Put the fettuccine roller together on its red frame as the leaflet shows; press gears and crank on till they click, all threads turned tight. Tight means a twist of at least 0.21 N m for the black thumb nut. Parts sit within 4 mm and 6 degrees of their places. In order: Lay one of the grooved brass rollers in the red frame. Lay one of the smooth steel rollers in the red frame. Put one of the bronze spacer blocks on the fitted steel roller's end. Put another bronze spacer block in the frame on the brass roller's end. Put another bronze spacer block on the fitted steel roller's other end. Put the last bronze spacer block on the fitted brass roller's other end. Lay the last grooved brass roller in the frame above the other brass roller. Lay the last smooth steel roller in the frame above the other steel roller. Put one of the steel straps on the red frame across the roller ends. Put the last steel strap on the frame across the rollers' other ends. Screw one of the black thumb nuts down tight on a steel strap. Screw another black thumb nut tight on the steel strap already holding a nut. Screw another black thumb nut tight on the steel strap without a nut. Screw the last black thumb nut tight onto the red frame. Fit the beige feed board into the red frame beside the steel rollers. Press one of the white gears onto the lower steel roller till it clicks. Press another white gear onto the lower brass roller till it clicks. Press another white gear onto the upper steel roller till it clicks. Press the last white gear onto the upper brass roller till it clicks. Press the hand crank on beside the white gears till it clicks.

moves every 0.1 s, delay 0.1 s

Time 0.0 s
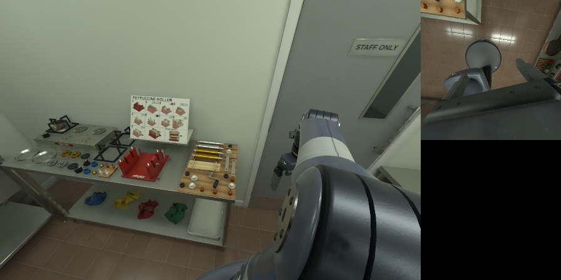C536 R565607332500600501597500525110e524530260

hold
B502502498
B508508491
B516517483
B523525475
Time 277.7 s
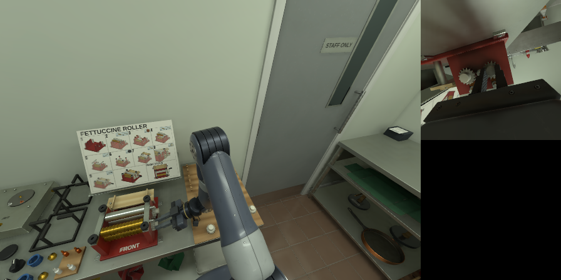C536 R440670327409535476526502403020e498566333

R505499501
hold
hold
R502500500500500500510
hold
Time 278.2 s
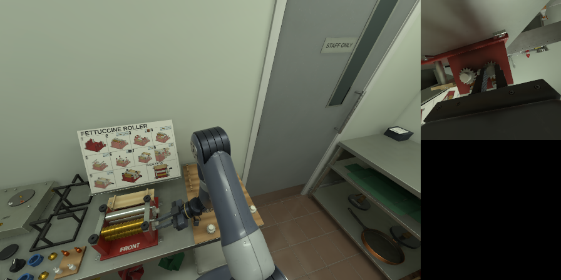C536 R440670328409534476526502403020e498566333

hold
R502499500
R508497501
R517496503500500499500
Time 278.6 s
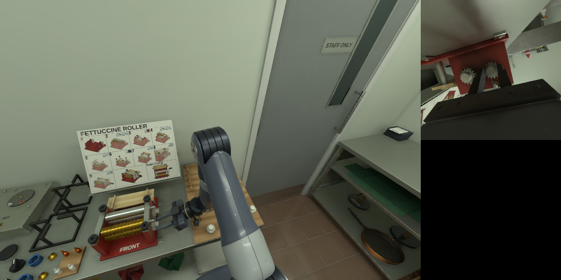C536 R441670328409534476526501403030e500566333

R529495507502503492500
R539495511504506484500
R551495514505508478500
R559496516504509474500
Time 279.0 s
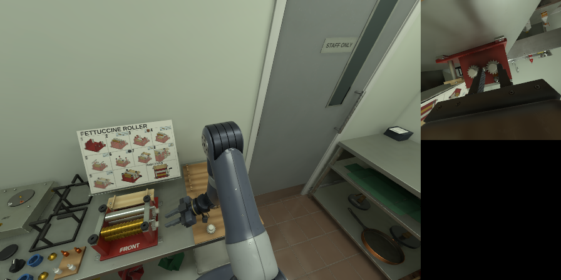C536 R455668332415549483520502402030e512554326

R563496517504510472500
R565497518503510471500
R565498517502510471500
R566499517501510471500
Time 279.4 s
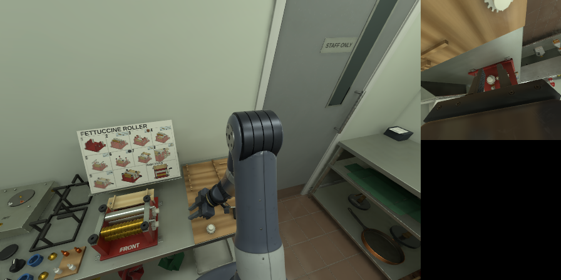C536 R482667340440580497506501400030e523540308

R567500516499510471500
R568500516498511470500
R567501516498511471500
R568503515497510471500
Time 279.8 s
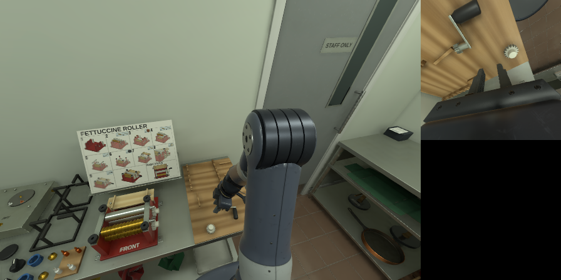C536 R510666347477597503491501400030e527537302

R568506514495510471500
R564508512495510472500
R555510509495508476500
R542512506495506481500
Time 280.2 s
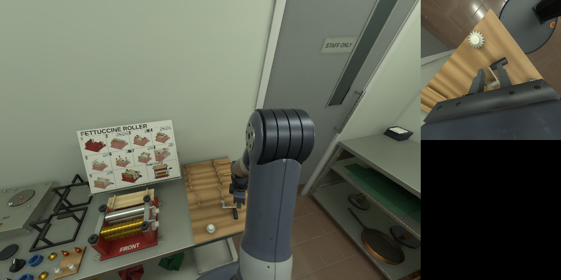C536 R538669352516599497476501403030e529541310

R528514502497505487500
R515513500498503492500
R506508499499501496500
hold
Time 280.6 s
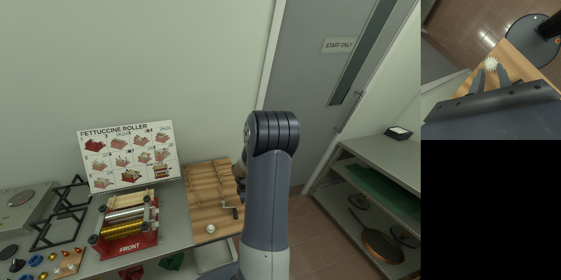C536 R548675353531594491471500404030e529546318

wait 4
R500500499
hold
hold
R502506498
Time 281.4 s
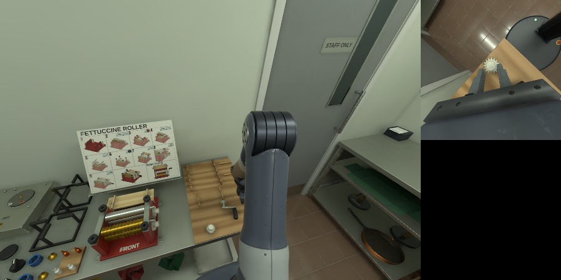C536 R548675353532594491471501404030e529546318

R505512498
R506514498
R505511498500500500480
R502507498
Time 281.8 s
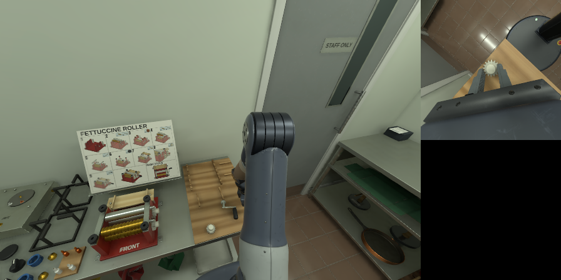C536 R550680352532594491471500404030e530549322

R501502499
hold
hold
hold
hold
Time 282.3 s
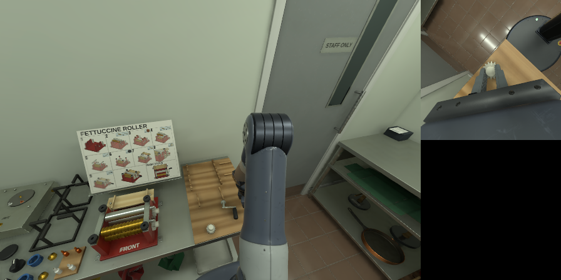C536 R550681352532594491471501404020e530549322

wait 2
R500493499
R497485500501499502500
R487481500502497507500
R475482500503495513500
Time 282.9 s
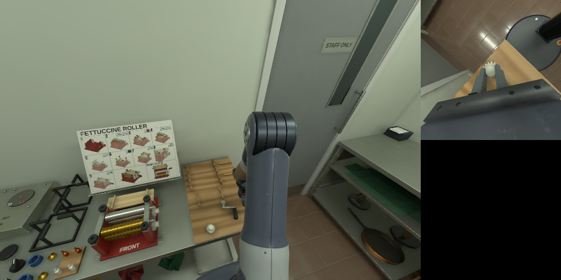C536 R548676352528596493473501404020e530545317

R460483500505494519500
R446484500505492523500
R436486499505490526500
R432488499505490528500
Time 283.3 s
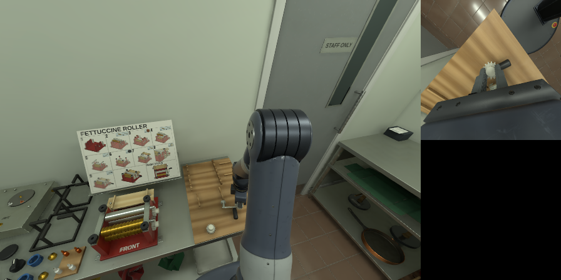C536 R526669352498600501484501401020e528539306

R430489498503490530500
R429490497502490530500
R428492497501490531500
R430492496500490531500
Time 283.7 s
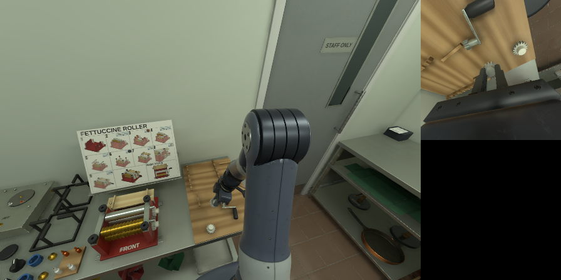C536 R496665351457590501499500400020e525540308

R430492495499489531500
R431493494499490530500
R431494493497490530500
R434495492496490529500
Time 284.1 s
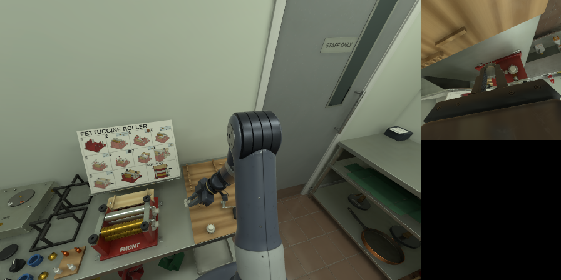C536 R466663349423564489514501401020e518548320

R443495491495491526500
R454496491495493521500
R467497492497496514500
R479498494498498507500
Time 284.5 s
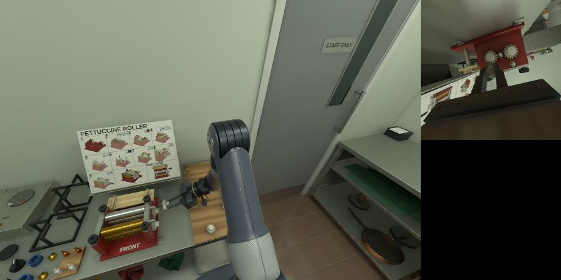C536 R446661345410537477525501403020e508560331

R490499496499499503500
hold
hold
hold
hold
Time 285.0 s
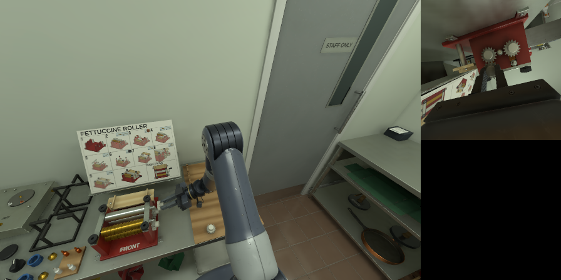C536 R443661344409535476525500403020e506561331

R500499499
R498499498
R496499498500500501500
R496499498
R496499498
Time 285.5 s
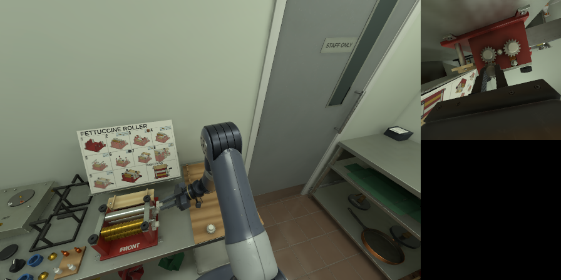C536 R441661344409534476525500403020e505561331

R495499498
R495499498
R495499498
R495499498
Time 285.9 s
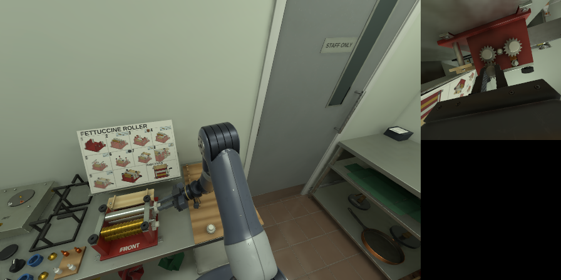C536 R439661343409534476525500403020e503561331

R495499498
R496499498
R496499498
R495499498
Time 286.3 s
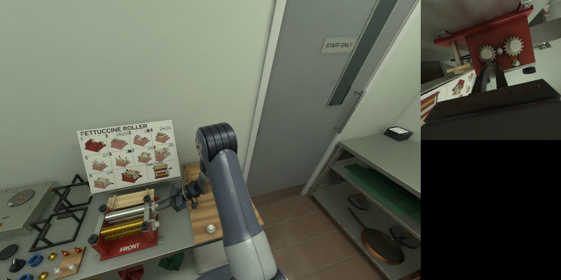C536 R437661342409534476525501403020e502561330

R495499498
R496499498
R498499499500500501500
R501499499
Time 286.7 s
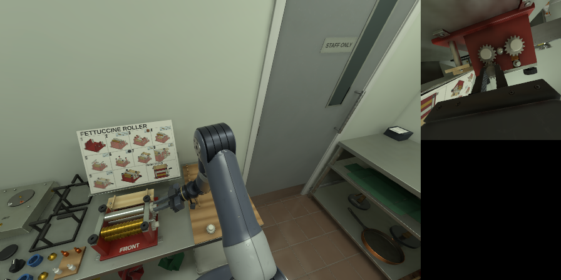C536 R435661342409534476526501403020e501561330

R503499500
R504499500
R504499500
hold
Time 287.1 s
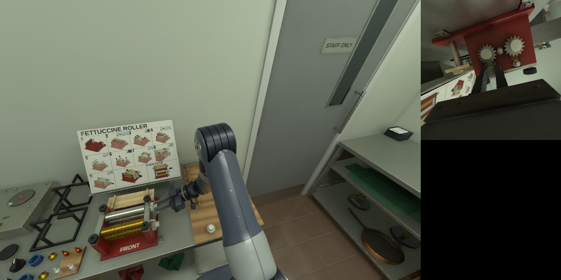C536 R436661342409534476526501403020e502561330

hold
hold
R501499500500500500510
R501500500500500500509
hold
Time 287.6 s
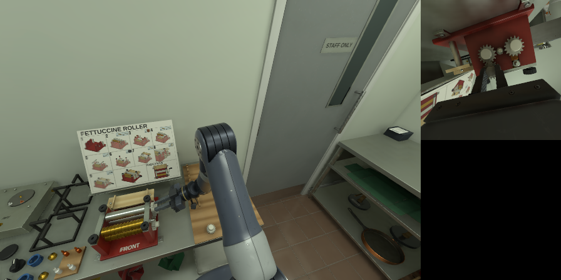C536 R436661342409534476526501403029e502561330

R502500499
R509497501
R517496503501500498500
R525497502503501488500
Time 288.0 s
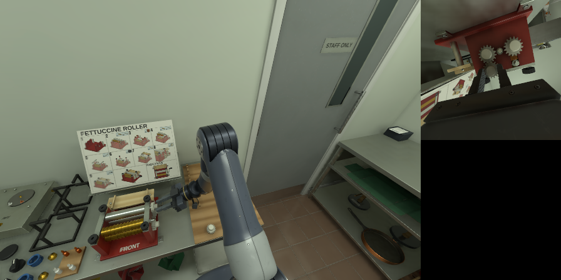C536 R440660343409535476525501403029e504560330

R532499498505502478500
R540501493507503470500
R545504489508503465500
R547506486508503463500
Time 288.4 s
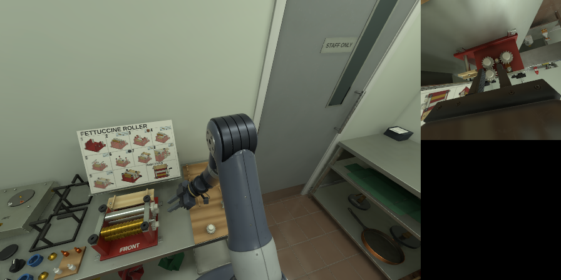C536 R456661341431570485522500402029e511545313

R548507485508503463500
R548508485507504464500
R546509485506504465500
R545512485506503465500
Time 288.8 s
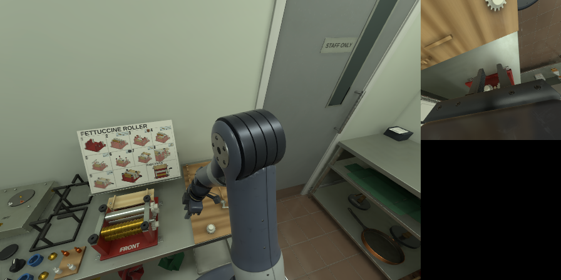C536 R476664335475597496516500401029e512536297

R544514485505503465500
R540516487505503466500
R533517490504503470500
R523516494503502478500
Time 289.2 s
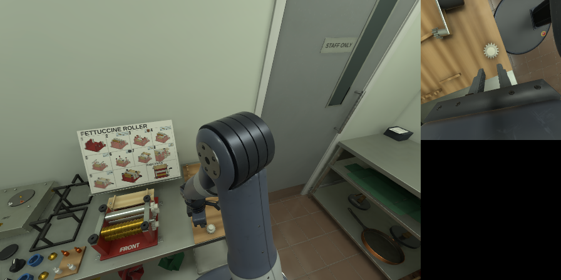C536 R493671329522598503512500401029e504539297

R514514498502501487500
R507509499
R503503500500500498500
hold
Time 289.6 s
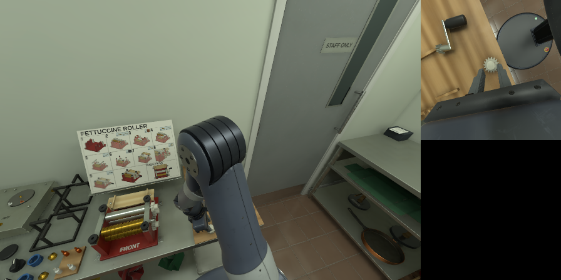C536 R496675329533594504511501401029e499542301

hold
R503506499
R506512500
R507513500
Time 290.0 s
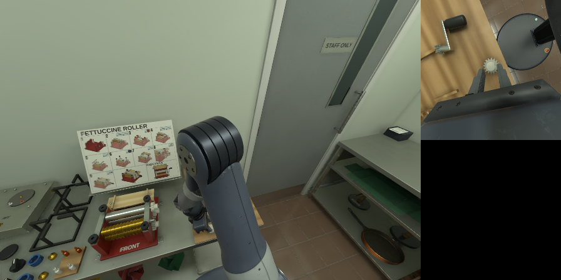C536 R497678329534594504511501401029e497544304

R506511500500500500481
R503507500
hold
hold
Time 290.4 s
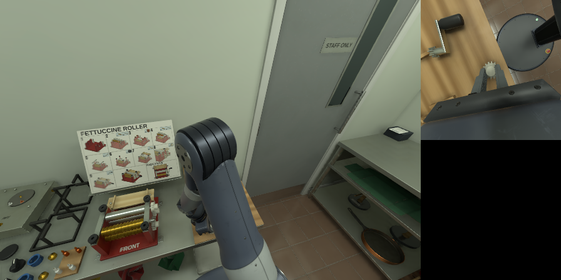C536 R499681329534594504511500401020e496545306

hold
R501501500
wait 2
R501500500500500501500
R500494500500500502500
R498487500499500505500
R492481500498499513500
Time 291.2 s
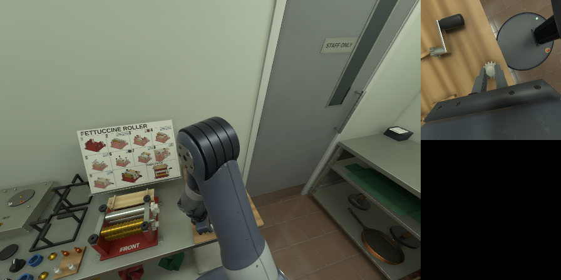C536 R498678329530595504511500401020e499543304

R484479501497498522500
R475480501496497528500
R468482503496497531500
R464485504496497532500
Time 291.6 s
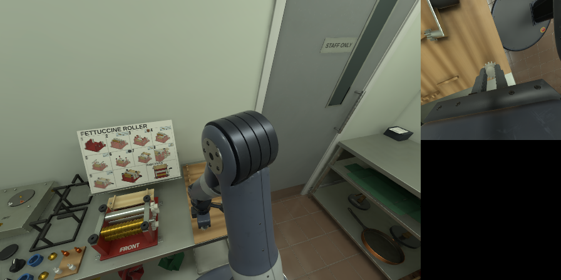C536 R488670330493600499515500401020e512536296

R463488503495497532500
R461489502494496532500
R458490502493496534500
R455490502493496537500
